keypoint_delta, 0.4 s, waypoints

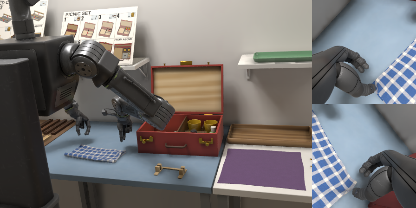R -206 601 1464, -8 97 -21, -1 21 98, 32, tips 12 17 104, 20 62 106, 5 62 105, -8 34 55, -18 33 50. L -409 600 1572, -3 93 -36, -60 -31 -74, 32, tips 13 -17 105, 20 -62 106, 6 -62 105, -8 -34 55, -18 -33 50. Base. Camera 1468, -2 29 96, 100 8 0

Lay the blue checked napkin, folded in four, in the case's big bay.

R462486519546505498490503531t500489500i500511500m500511500r500500500l500500500 L512487413447513544515508531t500511500i500489500m500489500l500500500 B500500500
